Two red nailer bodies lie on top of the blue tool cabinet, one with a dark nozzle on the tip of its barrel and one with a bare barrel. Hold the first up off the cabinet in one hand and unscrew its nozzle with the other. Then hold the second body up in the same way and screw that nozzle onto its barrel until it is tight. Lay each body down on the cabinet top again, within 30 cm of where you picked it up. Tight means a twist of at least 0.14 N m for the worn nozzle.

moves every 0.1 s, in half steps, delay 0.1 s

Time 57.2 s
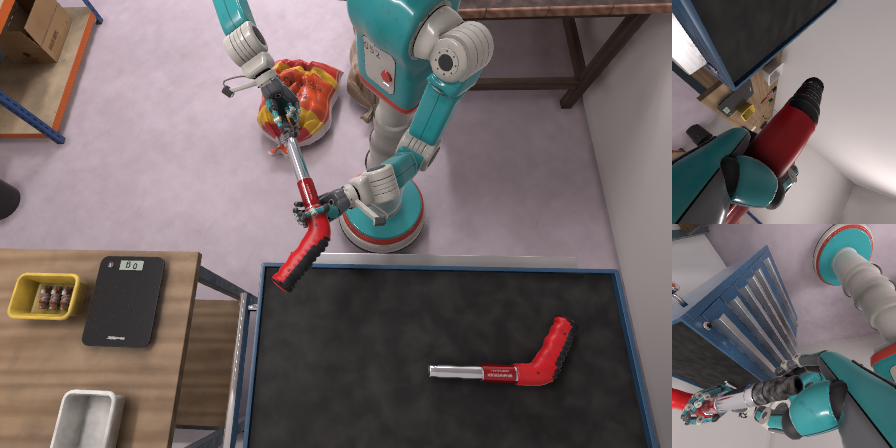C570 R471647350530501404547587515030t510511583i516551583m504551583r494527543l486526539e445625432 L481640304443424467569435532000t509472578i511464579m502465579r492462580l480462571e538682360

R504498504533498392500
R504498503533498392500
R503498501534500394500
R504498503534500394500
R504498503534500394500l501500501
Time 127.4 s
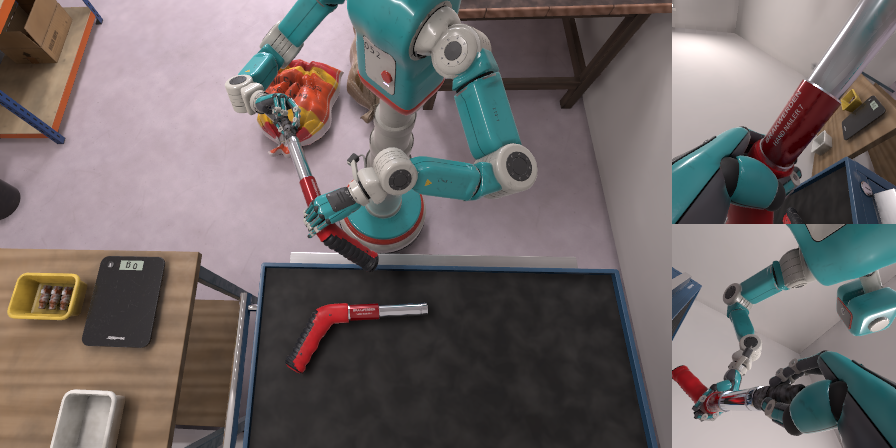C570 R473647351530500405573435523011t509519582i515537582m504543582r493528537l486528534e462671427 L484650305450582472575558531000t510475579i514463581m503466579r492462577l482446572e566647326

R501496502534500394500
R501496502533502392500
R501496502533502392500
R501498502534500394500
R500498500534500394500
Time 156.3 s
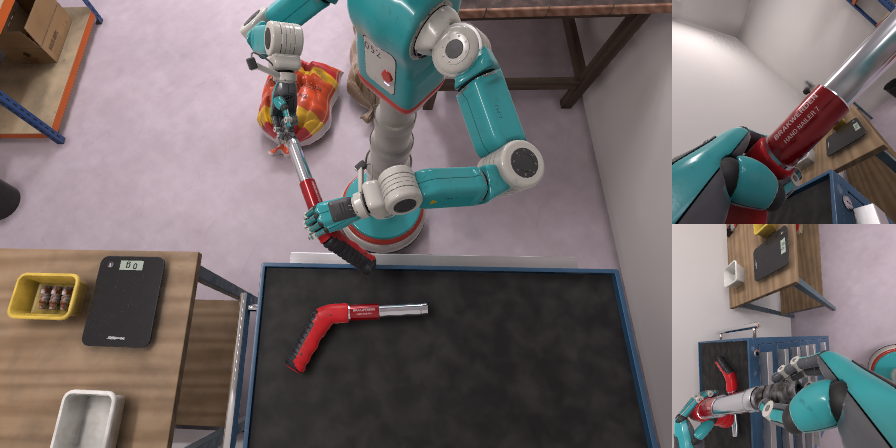C570 R471647350530500405455588486015t510517583i515542583m504543584r493526544l486525539e453660425 L483651306443581492577557529001t510475579i514464580m503466579r492466577l482454572e568645326

Ri500495500
Ri500494500
Rt500506499i500498499m500497499
Rt501512497i499497498m500494498r500501499
Rt502514496i499497498m500494498r500500498l501500498
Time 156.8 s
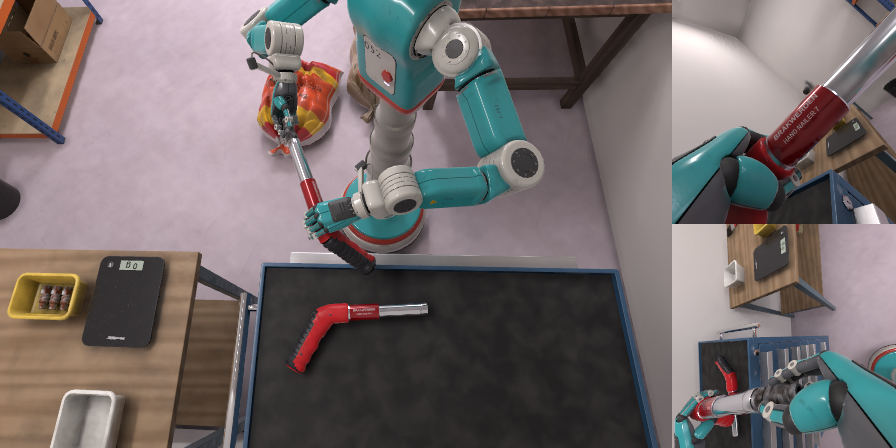C570 R471647350530500405455588486014t510517583i516538583m504542583r493526544l486525539e453660425 L483651306442581492577557529000t510475579i514464580m503466579r492466577l482454572e568645326

R500498504501500493500i499496498m500493497
R500500504513500455500i499495498r500500498
R499500503526500418500t501511497r500500498l500500498
R499498503534500398500 L500498504
R502498504534500394500
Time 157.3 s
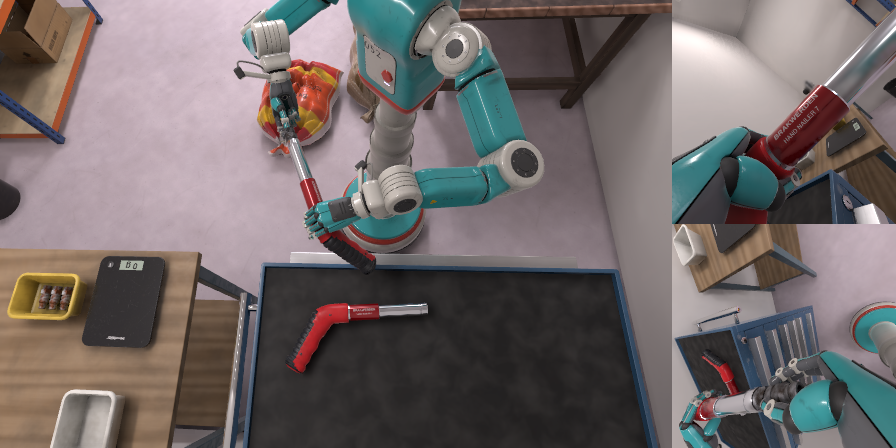C570 R471647349530500405493600498012t510519582i516538582m504542583r493526541l486526536e453660423 L483651306443581492577557529001t510475579i514464580m503466579r492466577l482454572e568645326

R503498505533500392500t502511497r500500498l500501499
R503498505533500392500
R502498504534500394500
R502498504534500394500e524526481 Li499513494l501501500
R502500504534500394500
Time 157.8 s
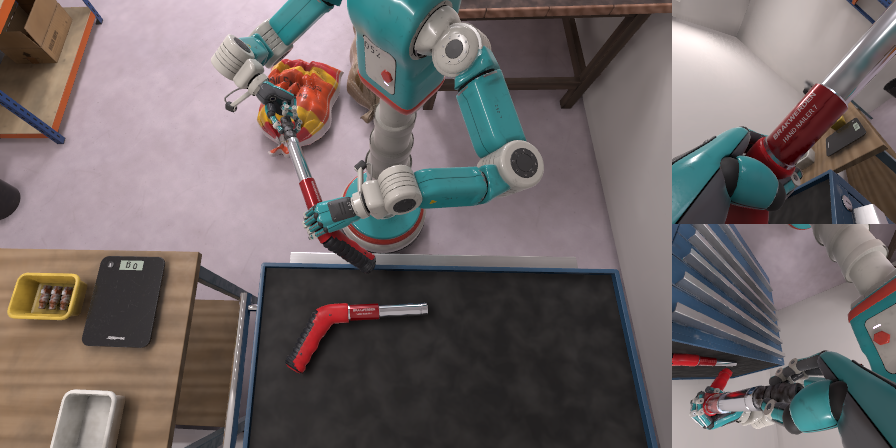C570 R471647350530500405578557525012t510518582i516538582m504542583r493526539l486526535e456663420 L483651306443581492577557529001t510475579i514464580m503466579r492466577l482454572e568645326

R502500504534500394500
R500498504534500394500
R500498504532500394500 L501496506
R500500504532500394500
R502500504534500394500
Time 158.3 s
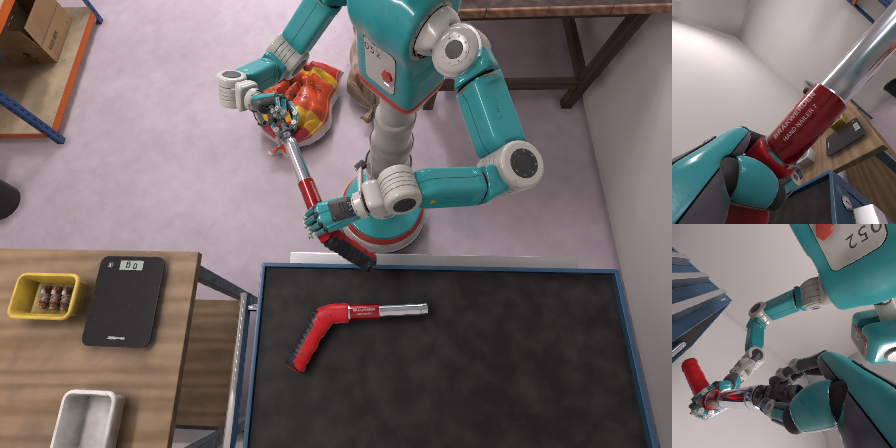C570 R471647350530500405587459528012t510518582i516538582m504542583r493526539l486527535e464672419 L483651306443582492577557529000t511475579i513464580m503466579r492466577l482455572e568645326

R502498504534500394500e553538512
R500498504534500394500
R500500504534500394500e540526531
R502500504534500394500
R502500504534500394500t502513496r500501499l500501499
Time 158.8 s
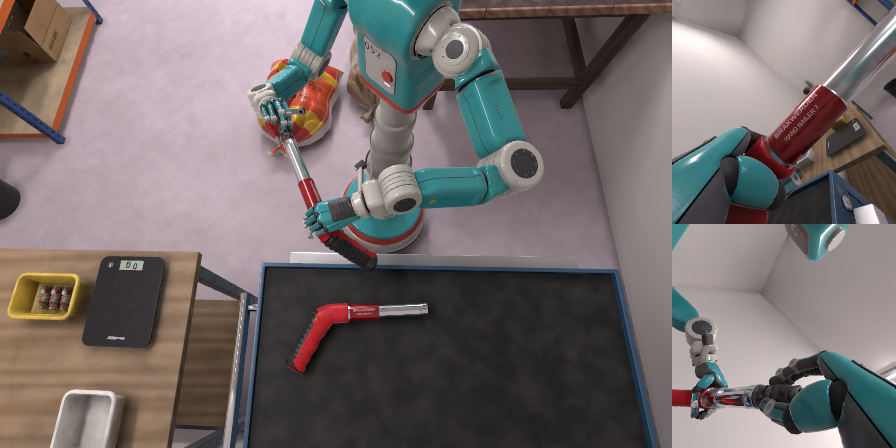C570 R471647350531500405512401504012t510518582i516538582m504542583r493526539l486527535e477681425 L483651306443581492577557529000t510475579i513464580m503466579r492466577l482455572e568645326

R499498503534502394500t502512497i499496499m500493498
R499498503534502394500
R497498504534500394500r500501499
R497498504534500394500
R499500503534502394500
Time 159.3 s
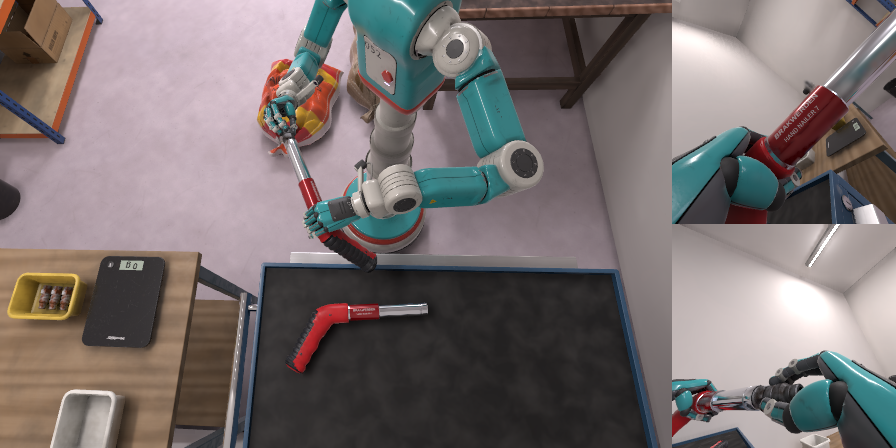C570 R471646350531499405425438476012t510518582i516538583m504543583r493528538l486527534e478682435 L483651306443581492577557529000t510475579i513464580m503466579r492466577l482455572e568645326

R501502502536502393500
R502502504533500401500t502509498i499496499m499494498e491496455
R502502504522500437500t501503499i500499499m500498499
Rt500499500i500501500m500501500
R500500504503500496500t500497500i500503500m500503500
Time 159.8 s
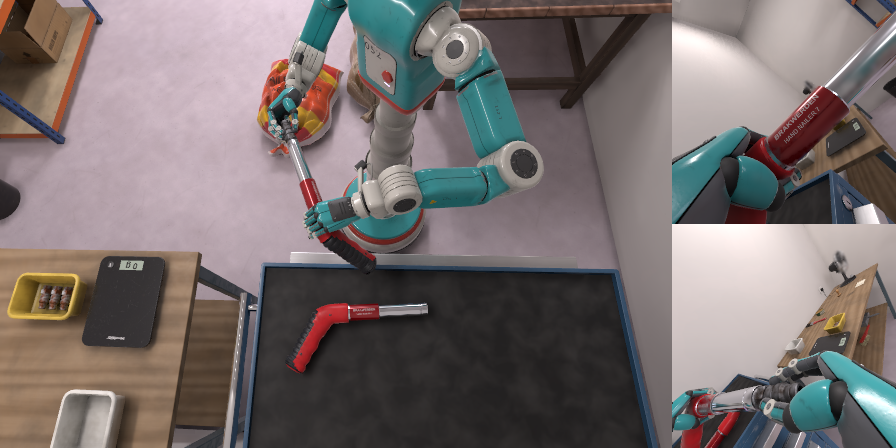C570 R471647349530500405406514470013t510518582i516539583m504543584r493528537l486527534e475681428 L483651306443582492577557529000t509475579i514464580m503466579r492466577l482454572e568645326

Rt500495500i500505500m500505500 L501496506l499501500
Rt500492499i500513499m500509499r500500501l500500501
Rt500495500i500513499m500506499r500499504l501498502
Ri500508500m500502500r500500503l500499503
R499498503497500508500i500501500m500499500r500500502
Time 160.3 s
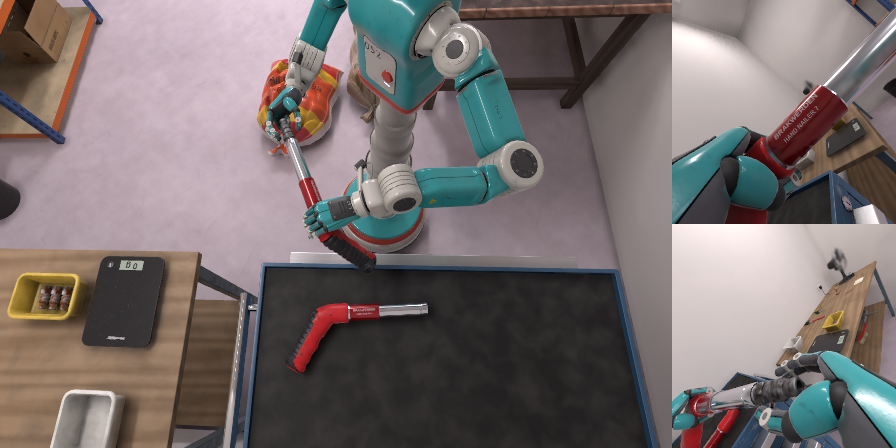C570 R471647350530500405406514470032t510510582i516553582m504552583r494527540l486526536e475680428 L483651306443581492577557529000t510475579i513464580m503466579r492466577l481454572e568645326

R497498504484500544500i500498501m500499500r500500501l500500501
R497498504472500583500r500500501l500500501
R500498504466500602500r500500501
R502498504464500607500i500499500r500500501l500500501
R504500503465500609500r500500501
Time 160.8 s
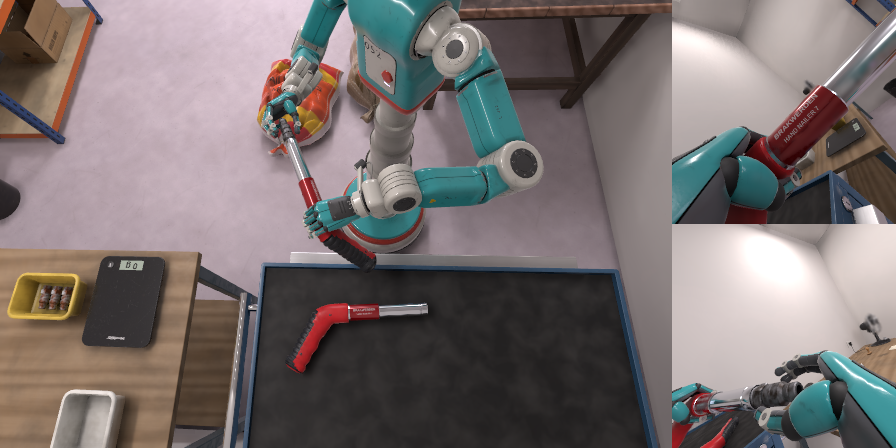C570 R471646350530500405421445475031t510510582i516551583m504551583r494527542l485526538e477681435 L483651306443581492577557529000t510475579i513464580m503466579r492466577l481454572e568645326

R504500503466500606500r500499502l501500502
R502500504466498606500
R502500504466498606500l500500501
R503498505466498606500e483488453 Ll501501500
R503498505464498607500
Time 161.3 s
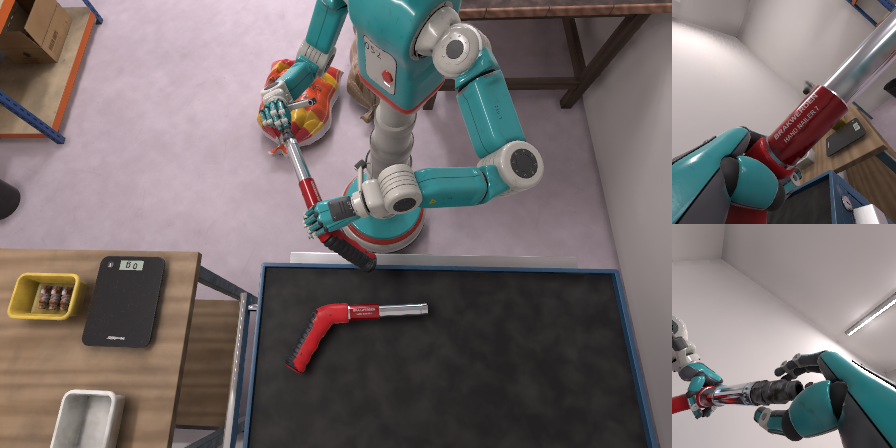C570 R471647349530501405504400501031t510510582i516551583m504551583r494526544l486526539e479682427 L483651306443581492577557529000t510475579i513464580m503466579r492466577l481454572e568645326

R503498505464498607500
R502498504466500606500
R500498504466500606500
R501498506466498606500
R503498505466498606500
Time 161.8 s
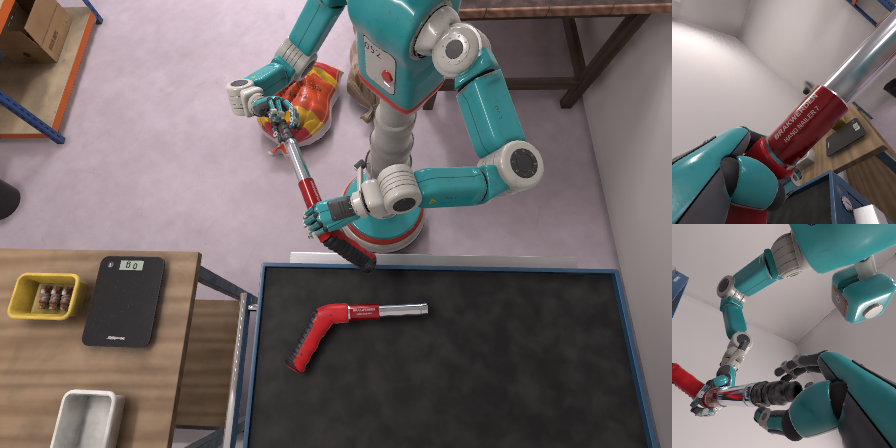C570 R471647350530500405584452526031t510510582i516551583m504551583r494526544l486526539e466673420 L483651306443581492577557529000t510475579i513464580m503466579r492466577l482455572e568645326

R502498504466500606500
R502498504464500607500
R500498504466500606500e472468494
R500498504466500606500
R502498504466500606500
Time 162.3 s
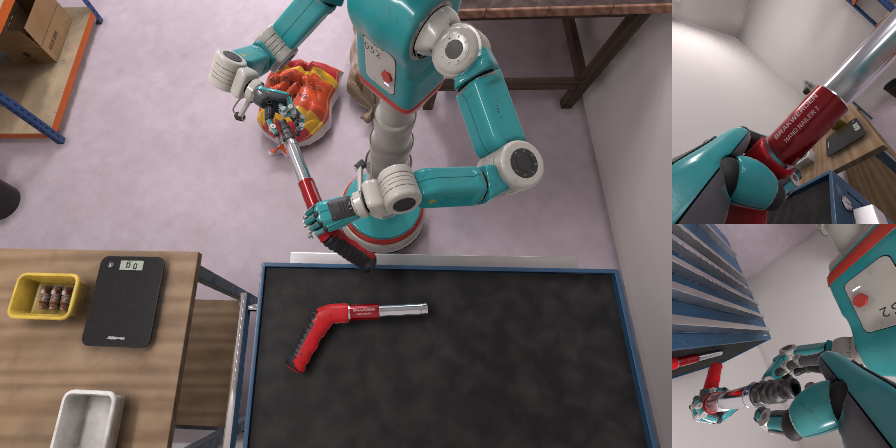C570 R471647350530500405582551526031t510510582i516551583m504551583r494526544l486526539e457664419 L483651306443581492577557529000t510475579i513464580m503466579r492466577l482455572e568645326

R502498504466500606500
R500498504465500605500
R500498504466500606500
R502500504466500606500
R501498502466500606500
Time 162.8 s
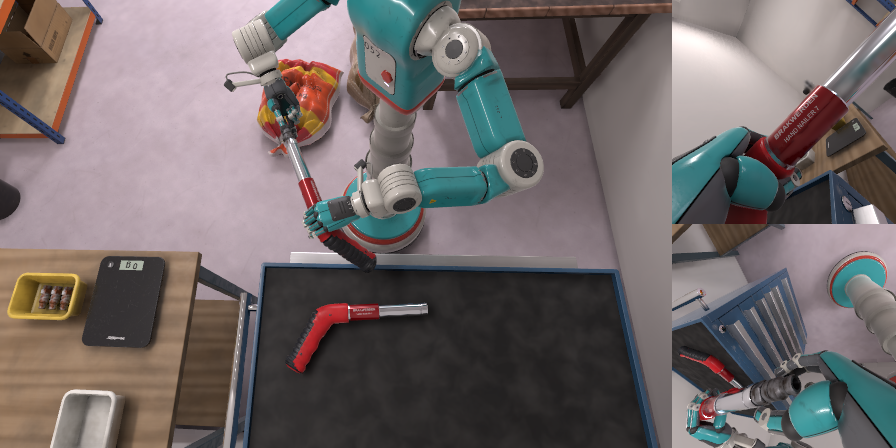C570 R471647350530500405511599504031t510510582i516551583m504551583r494526544l486526539e453660422 L483651306443581492577557529000t510475579i513464580m503466579r492466577l482455572e568645326

R499498503467500599500
R500498504478500563500
hold
R500498504499500503500
hold
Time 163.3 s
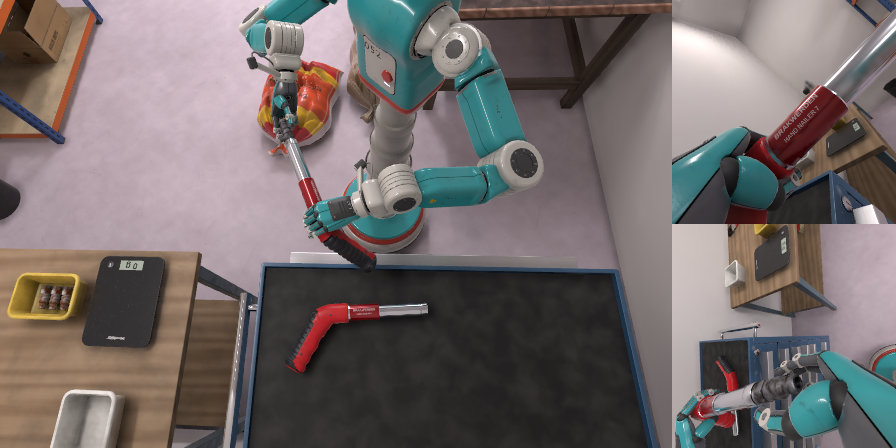C570 R471647350531500405455588486031t510510582i516551583m504551583r494526544l486526539e452659425 L483651306443581492577557529000t510475579i513464580m503466579r492466577l482455572e568645326

L502498504500502500500
R503498505 L500498504500506500500
R504498509 L498498505502508499500
R504498507 L499498507503506501500
hold
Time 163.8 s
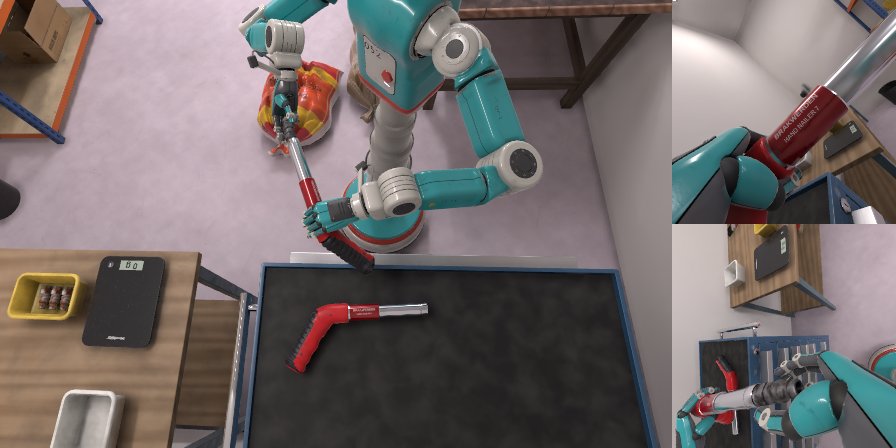C570 R472647350531500405455588486031t510510582i516551583m504551583r494526544l486526539e452659425 L483651306442581495578557526000t510475579i513464580m503466579r492466577l482455572e567645326

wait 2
R502500504
R503500505t500506500i500494500m500495500
R503500505
R502500504t500506500i500494500m500495500
Rt500506500i500493500m500495500
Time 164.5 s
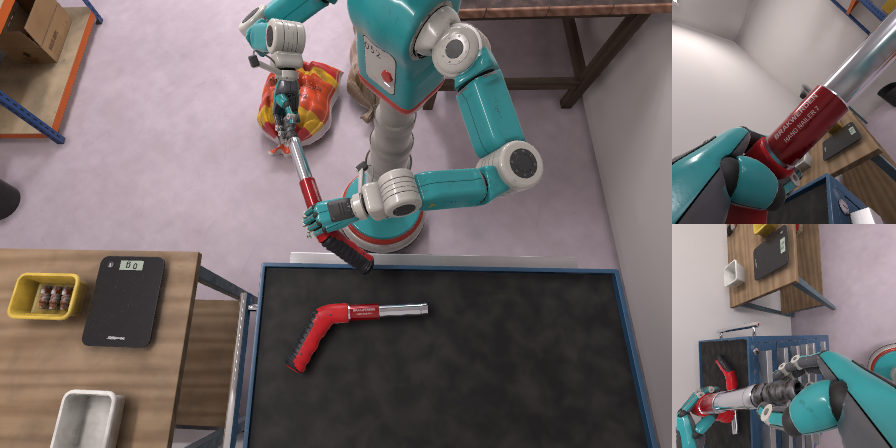C570 R472647351531500405455588486021t510515582i516546583m504547583r494526544l486526539e452659426 L483651306442581496578557526000t510475579i513464580m503466579r492466577l482455572e568645326

Rt500505500i500493500m500495500
Ri500493500m500494500
Rt500505499i499497499m500498499
Rt501512496i499496498m500497498r500500499l500500499
Rt502518494i498495497m500495497r500500498l501500498
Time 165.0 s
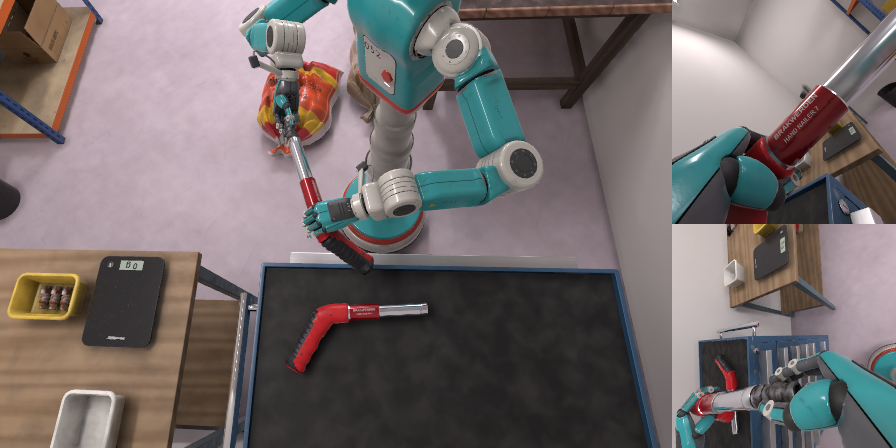C570 R472647351531500405455588486014t510518583i516540583m504543583r494526543l486526539e452659425 L483651306442581496578557526000t510475579i513464580m503466579r492466577l482455572e568645326

Ri498493497m500493497
R500498504503500492500t501515495i498492497m500492497r500500498l501500498
R500500504514500457500t501514495r500500498
R500500504526502418500l500500498
R502498504531502397500e509510482
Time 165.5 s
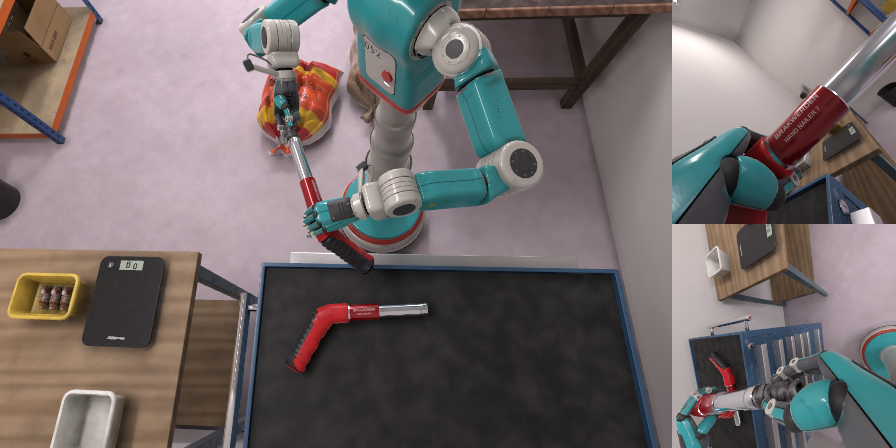C570 R472647350530500405484599495013t509520582i515540583m505544583r494526540l486526536e452659424 L483651306442581496578557526000t510475579i513464580m503466579r492466577l482455572e568645326

R502498504534500394500t503515495r500500498
R500498504534498394500
R500498504534500394500t504515495i499493498m499491496l500500499
R502498504533500392500
R502498504533500392500
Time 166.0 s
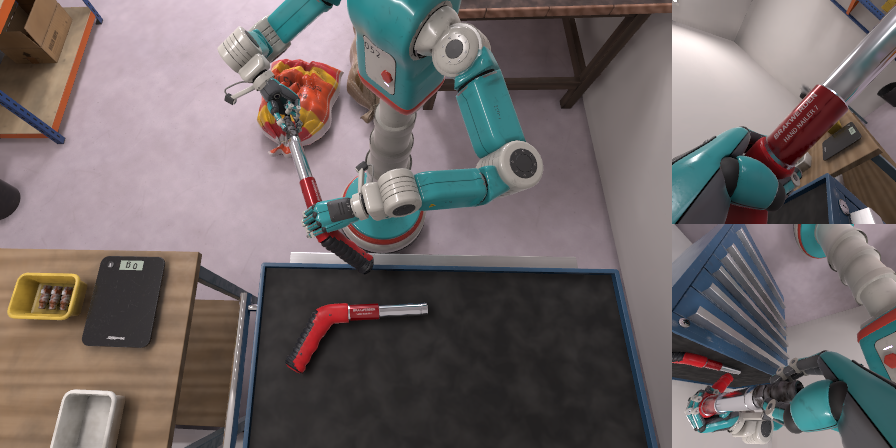C570 R472647350530500405572565523012t509519582i516540583m504543583r494526539l486526535e456663421 L483651306442581496578557526000t510475579i513464580m503466579r492466577l482455572e568645326

R500498504534500394500
R500500504534500394500e533534490
R503500505534500394500
R503498505532500394500
R500498504532500394500
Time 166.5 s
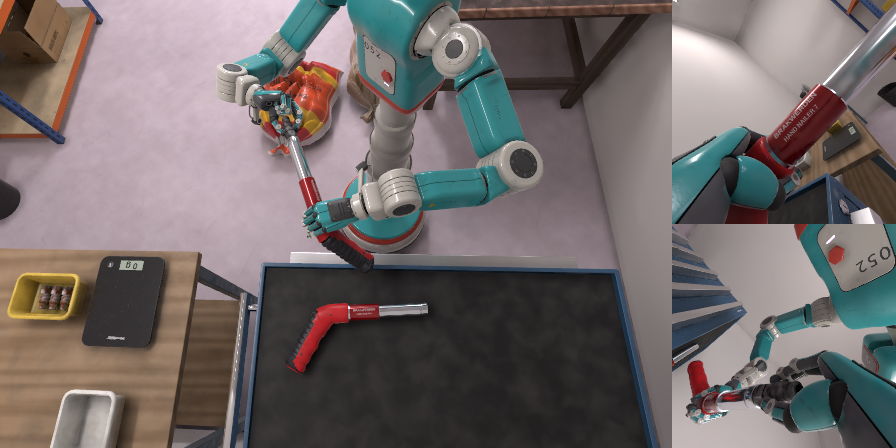C570 R472647350530500405593478529012t510519582i516540583m504543583r494526538l486526535e463670420 L483651306442581496578557526000t510475579i513464580m503466579r492466577l482455572e568645326

R500500504534500394500
R500500504534500394500
R500498504534500394500
R500498504534500394500e554530522
R500500504534500394500
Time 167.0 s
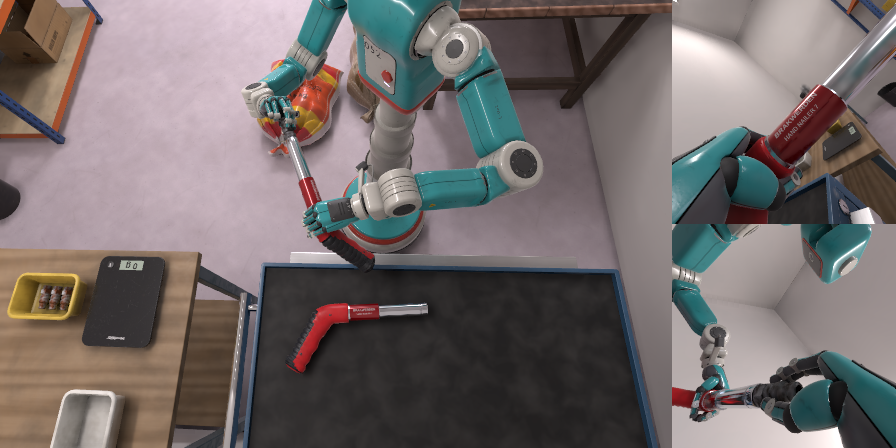C570 R472647350531500405531405509012t510519582i516540583m504543582r494526538l486526535e474680424 L483651306442581496578557526000t511475579i513464580m503466579r492466577l482455572e568645326

R500498504532500394500
R500498504534500394500
R500498504534500394500
R498498505534502394500
R498498505534502394500 L500496504
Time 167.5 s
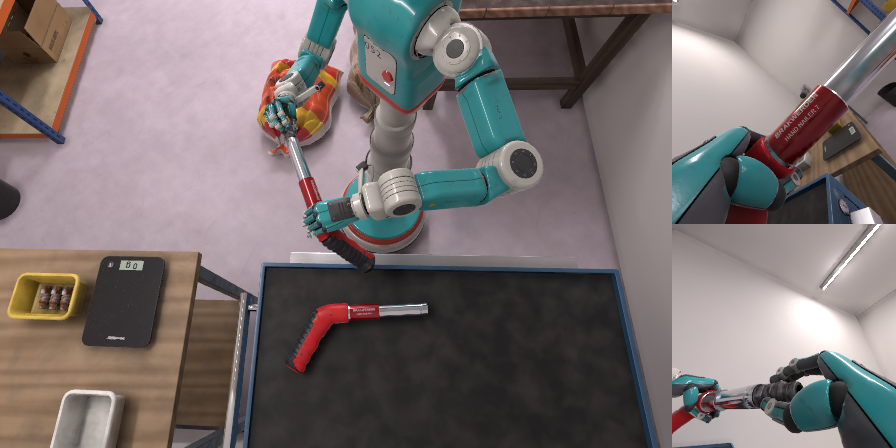C570 R472647350531499405439423481012t510519582i516540583m504543583r494526538l486526535e480683434 L483651306442581496578557526000t511475579i513464580m503466579r492466577l482455572e567645326

R500500504534500394500
R502502504534500394500
R502500504534500403500t502512496i499495498m500494498e488494454 Lt503474484
R503500505523498439500t501504499i500498499m500498499
R501500506509500478500t500499500i500501500m500501500
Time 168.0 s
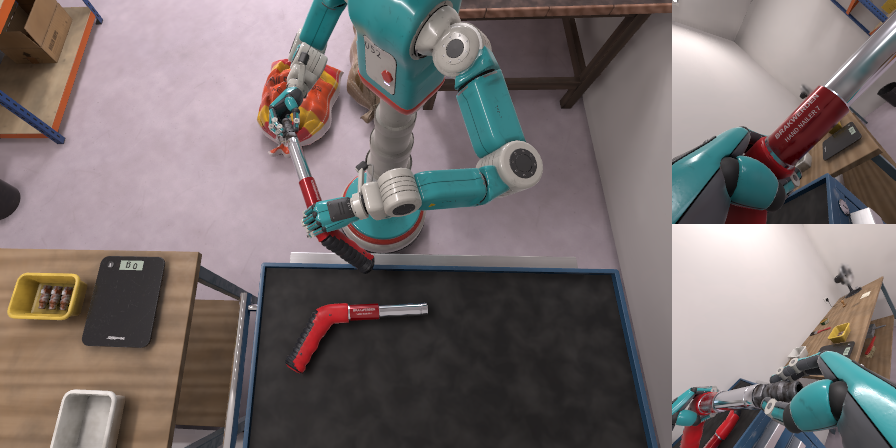C570 R472647350531500405406512469013t509519582i516540583m504544583r494526538l486526535e474680429 L483651306442581496578557526000t509475579i513464580m503466579r492466577l482455572e567645326

Rt500497500i500503500m500503500
R500498504500500500500t500495500i500505500m500504500 L501496506
Rt500492500i500510500m500508500r500500501l500500501
Rt500494500m500504500r500501503l500500503
Ri500505500
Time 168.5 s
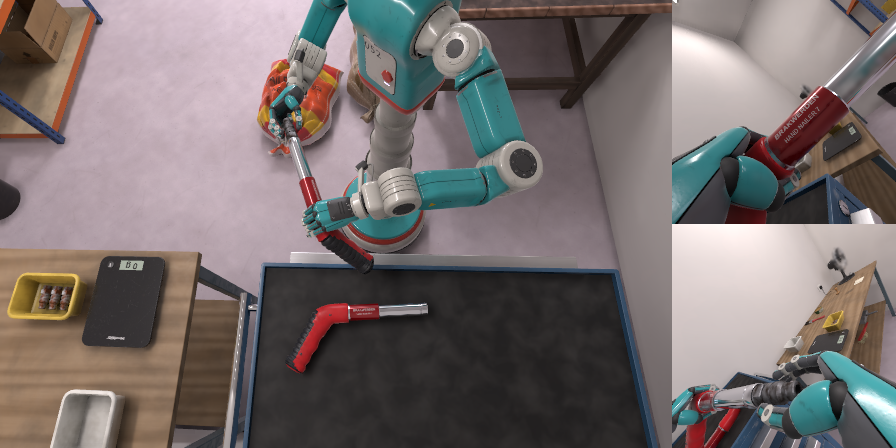C570 R472647351531500405406514470027t509512582i516548583m504551583r494526539l486526535e474680429 L483651307442581496578557526000t509475579i513464580m503466579r492466577l482454572e567645326

Rt501499500r500500502l500499502
Rr500499502l500499502
R499498503497500508500r500500501l500500501
R499498503486502543500r500500502l500501501
R497498504471502581500
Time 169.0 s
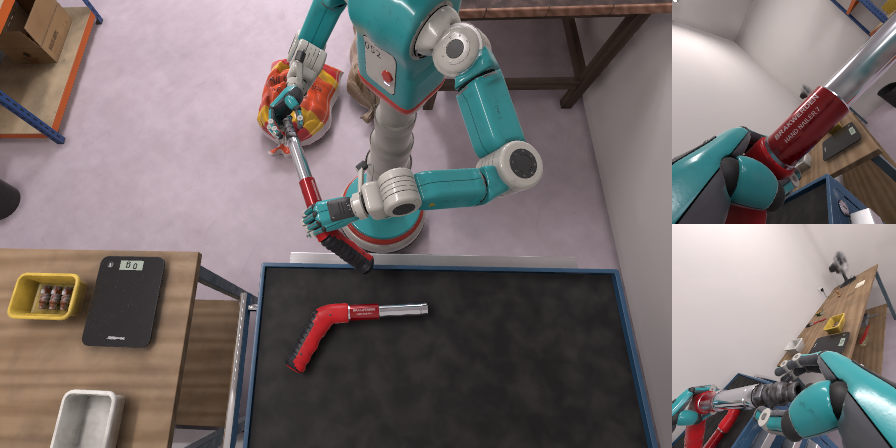C570 R472647350530500405405508470031t510510582i516551583m504551583r494526542l486525539e474680429 L483651307442581496578557526000t509475579i513464580m503466579r492466577l482454572e567645326

R500498504466500602500
R502498504467500608500
R504498503465498609500
R504500503467498608500 Lt506474485l499501500
R504502503466498606500 L502498504
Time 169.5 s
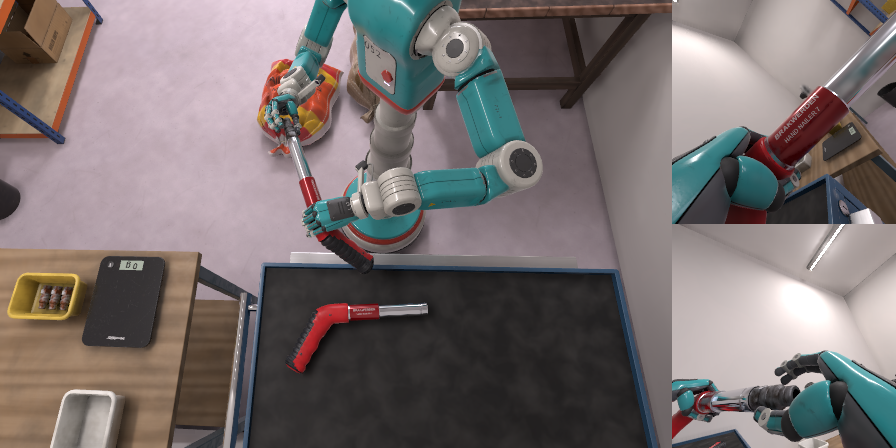C570 R472646350530500405441422481031t510510582i516551583m504551583r494526544l486526539e479682435 L483651307442581496578557526000t509475579i513464580m503466579r492466577l482455572e567645326

R502502504466498606500
R503500505466498606500
R501496506464498607500
R501496506464498607500
R502498504464498607500 Lt505474484l501501500
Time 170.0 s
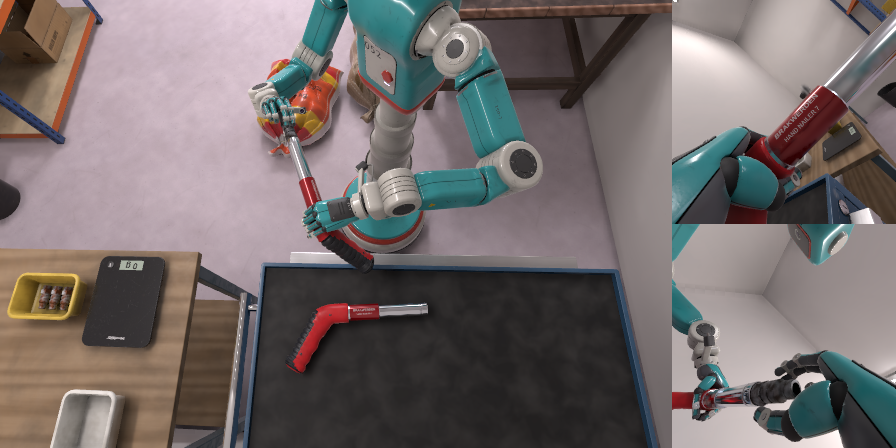C570 R472647350530500405533406510031t510510582i516551583m504551583r494526544l486526539e478681425 L483651307442581496578557526000t510475579i513464580m503466579r492466577l481455572e567645326

R502498504466500606500
R502498504466500606500
R503498505466500606500
R501498506466500606500
R500498504466500606500
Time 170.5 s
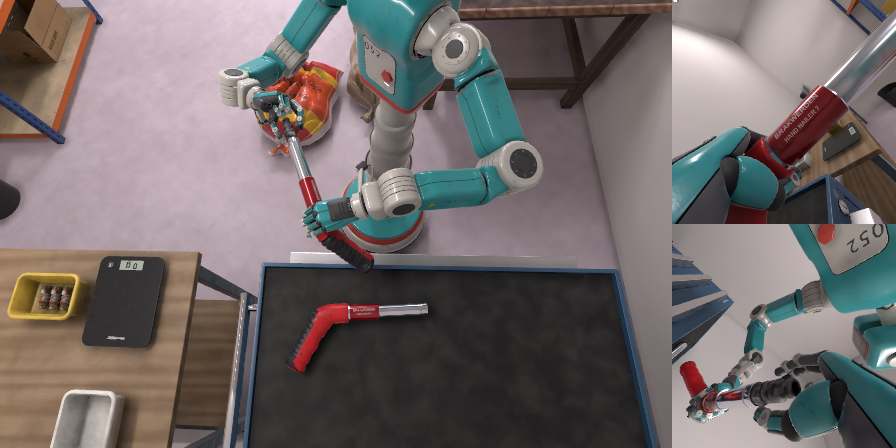C570 R472647351530500405594481529031t510510582i516551583m504551583r494526544l486526539e464672420 L483651307442581496578557526000t510475579i513464580m503466579r492466577l482455572e568645326

R502498504466498606500
R502498504466500606500
R502498504466500606500e480474501
R500498504466500606500
R500500504466500606500
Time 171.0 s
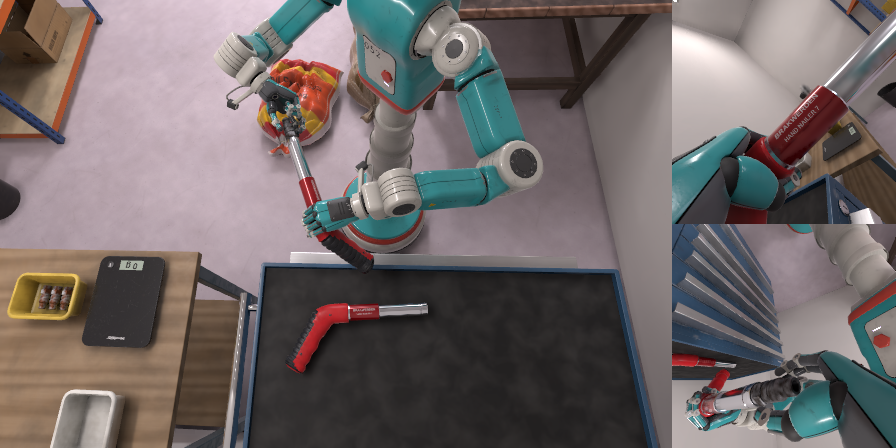C570 R472647351530500405564574520031t510510582i516551583m504551583r494526544l486526539e456663421 L483651307442581496578557526000t510475579i513464580m503466579r492466577l482455572e568645326

R502500504466500606500
R501498502465500605500
R499498503465500605500
R500498504469500598500
R500498504480500563500
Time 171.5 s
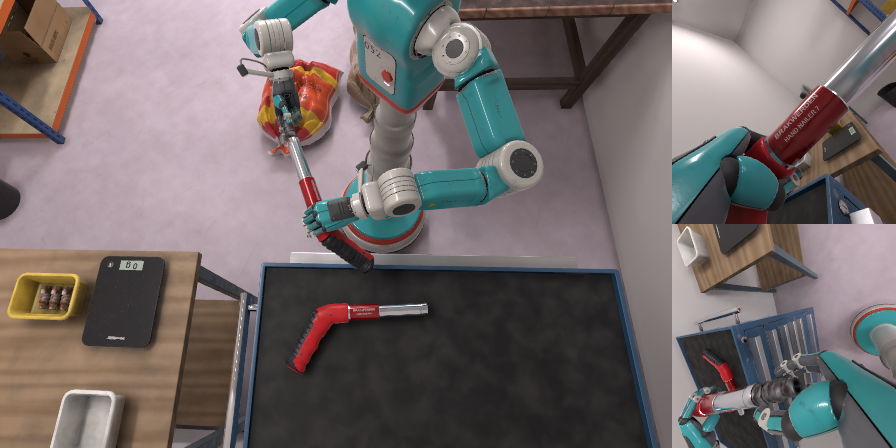C570 R472647351531500405465593489031t510510582i516551583m504551583r494526544l486526539e452659425 L483651307442581496578557526000t510475579i513464580m503466579r492466577l482455572e568645326

R502498504492500524500
hold
hold
R497500504
R496500502t500505500i500494500m500495500
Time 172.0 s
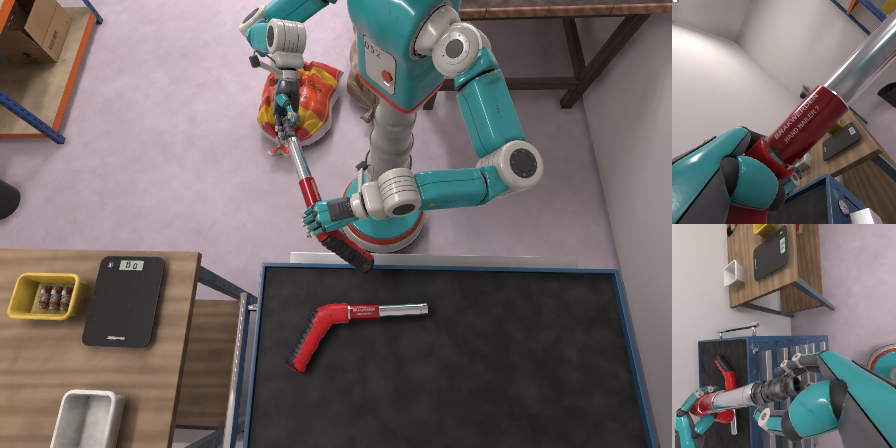C570 R472647351531501405455588486031t510510582i516551583m504551583r494526544l486526539e452659425 L483651307442581496578557526000t510475579i513464580m503466579r492466577l482455572e567645326

hold
Rt500505500i500494500m500494500
Rt500505500i500494500m500494500
Rt500505500i500494500m500494500
Rt500505500i500494500m500494500
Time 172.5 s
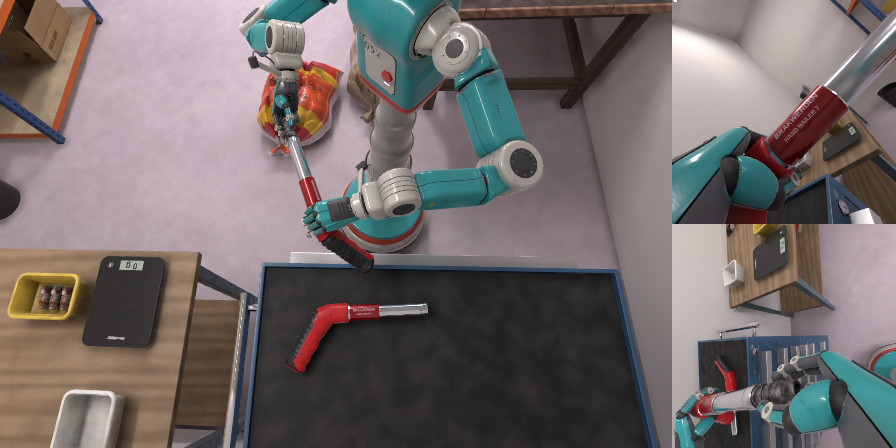C570 R472647350530500405455588486017t510517582i516543583m504543583r494526544l486526539e452659426 L483651307442581496578557526000t510475579i513464580m503466579r492466577l482455572e568645326

Rt500500499i500493499m500499499
Rt500505499i499497499m500497499
Rt501512497i499497499m500495498r500500499
Rt501517495i498496498m500493497r500500498l500500498 L500496504499500498500
R500498504501500493500t501513496m500494497
R500498504513500458500r500500498l501500498
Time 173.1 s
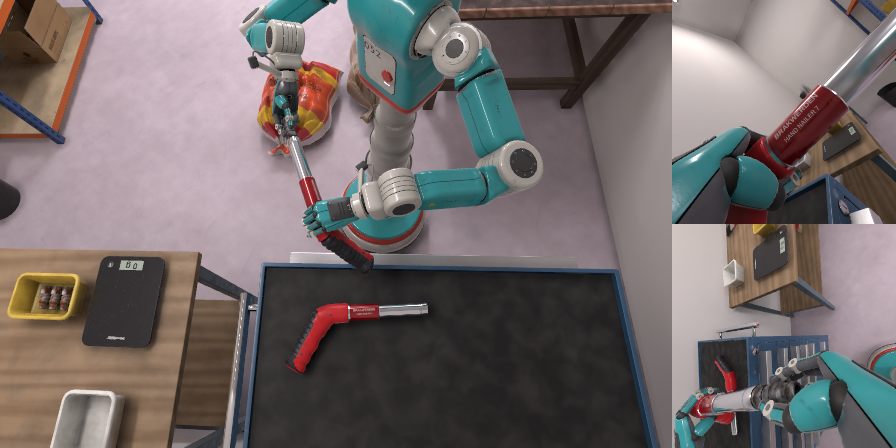C570 R472647350530501405455588486013t510518582i516539583m504542583r494526543l486526539e452659426 L483651307442581496578557526000t510475579i513464580m503466579r492466577l482455572e567645326

R499500503526500418500t501511497m499493497r500500498
R501498502533500396500l500500498 L502498504
R500498504534500394500
R502498504534500394500r500500498e514518479
R502498504534500394500
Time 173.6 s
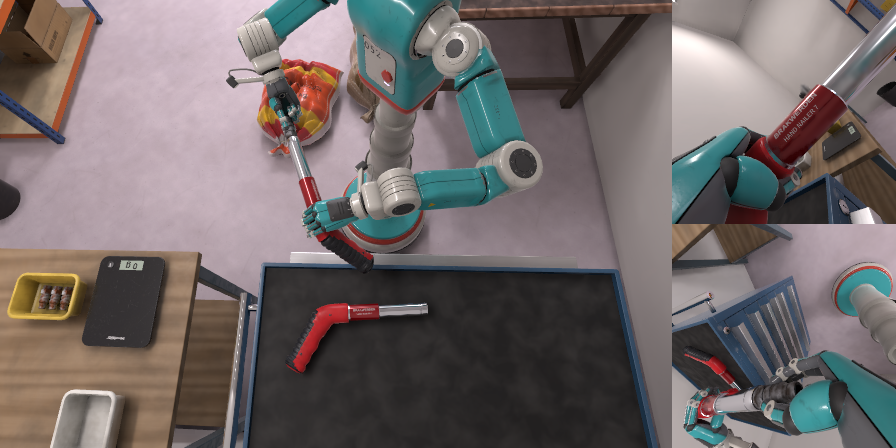C570 R471647350530500405523597507013t509518582i515539583m504542583r494526540l486526536e453659423 L482651307442581496578557526000t510475579i513464580m503466579r492466577l482455572e567645326

R503498505533500392500 Lt503474485l501501500
R501498506534500394500
R500498504534500394500
R500498504534500394500
R502500504534500394500
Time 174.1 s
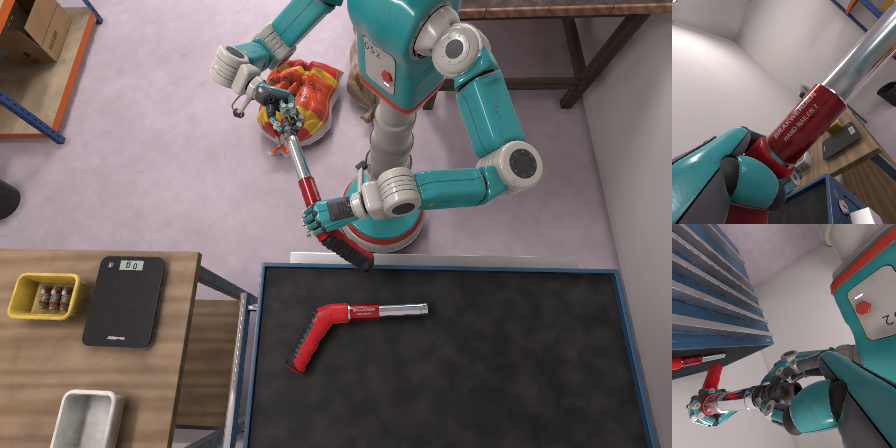C570 R471647350530500405591530529013t510518582i515539583m504542583r494526539l486526535e458666420 L482651307442581495578557526000t510475579i513464580m503466579r492466577l482456572e567645326

R502500504534500394500
R500498504534500394500e547540504
R500500504534500394500 L501496506
R500500504532502394500
R500498504532502394500
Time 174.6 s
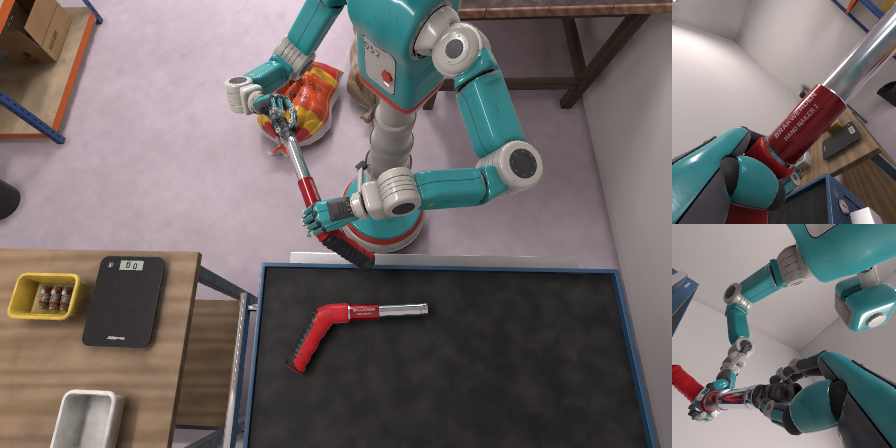C570 R472647350531501405571433523013t510518582i515539583m504542583r494526539l486526535e469676421 L483651307442582495578557526000t510475579i513464580m503466579r492466577l482456572e567645326

R500498504534500394500
R502500504534500394500
R502500504534500394500
R500498504534500394500
R500498504534500394500
